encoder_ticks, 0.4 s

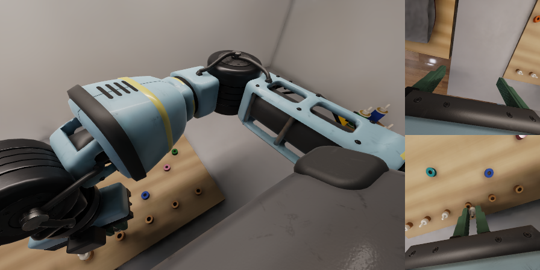R joints 123 -1 -86 108 -89 93 -64, 340 84 70, 0 1 -100, -12 -99 -1, 14. L joints 63 109 -20 115 -70 94 -163, 351 507 181, 0 0 -100, 0 -100 0, 110. Torso joints 324. Base. Head -30 50. Camera 207 -38 420, 56 -32 -77, -50 -87 0
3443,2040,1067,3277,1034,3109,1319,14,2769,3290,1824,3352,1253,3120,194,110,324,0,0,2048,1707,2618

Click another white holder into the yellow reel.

3457,2219,1095,3408,1073,3126,1316,0,2769,3289,1823,3352,1252,3119,195,110,324,0,0,2048,1708,2618
